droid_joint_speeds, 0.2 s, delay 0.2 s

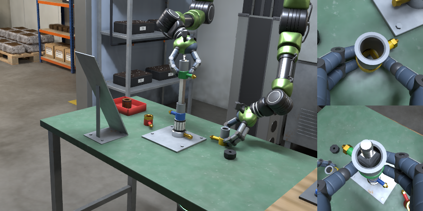R joints -15 1 93 55 -80 45, 526 33 260, 53 44 -72, 65 -76 1, 31, tips 0 -24 145, 12 24 146, -12 25 146. L joints 22 4 44 57 -77 -9, 445 191 23, 60 -36 -72, -50 -86 1, 32, tips 0 24 145, 12 -25 146, -12 -24 146. Torso joints 793. Base. Camera 1545 848 563, -70 -64 -32, -69 73 5

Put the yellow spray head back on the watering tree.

[0.00, 0.09, -0.54, 0.11, 0.25, -0.39, 0.87, 0.000, 0.000, 0.000, 0.000, 0.000, 0.000, 0.000, 0.000, 0.000, -0.01, -0.32, 0.82, -0.07, -0.27, 0.43, 0.87, 0.000, 0.009, 0.004, 0.000, -0.005, 0.000, 0.000, -0.006, 0.004, 0.000, 0.000, 0.000, 0.00]
